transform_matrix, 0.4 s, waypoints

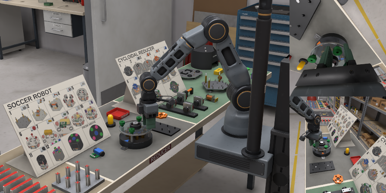R 373 241 92, -1 0 -100, -78 63 0, 33. Base. Camera -544 1677 899, 51 -78 -37, -84 -54 -2
matrix: -0.630 -0.776 -0.008 0.373 -0.776 0.630 -0.004 0.241 0.008 0.003 -1.000 0.092; gripper: 0.033
base: 0.000 0.000 0.000

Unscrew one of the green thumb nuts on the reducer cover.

matrix: -0.624 -0.781 -0.012 0.373 -0.781 0.624 -0.006 0.242 0.012 0.006 -1.000 0.092; gripper: 0.018
base: 0.000 0.000 0.001
